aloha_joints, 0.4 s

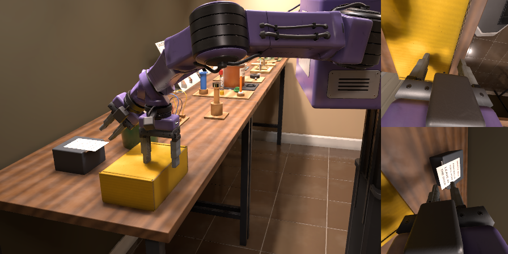R joints 77 3 83 62 -121 -83 21, 681 7 129, 69 -15 -71, 69 -15 71, 29. L joints 99 34 61 98 -64 -77 -19, 496 131 98, 1 0 -100, -97 22 -1, 72. Torso joints 823. Base. Camera 278 1029 508, 14 -93 -33, -99 -14 -3
[1.728, 0.589, 1.063, 1.716, -1.123, -1.339, -0.338, 0.77, 1.348, 0.053, 1.456, 1.089, -2.109, -1.441, 0.366, 0.31, 0.823, 0.000, 0.000, 0.000]

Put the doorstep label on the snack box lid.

[1.870, 0.705, 1.062, 1.827, -1.019, -1.422, -0.216, 0.80, 1.303, -0.010, 1.402, 0.929, -2.161, -1.302, 0.316, 0.28, 0.824, 0.000, 0.000, 0.000]
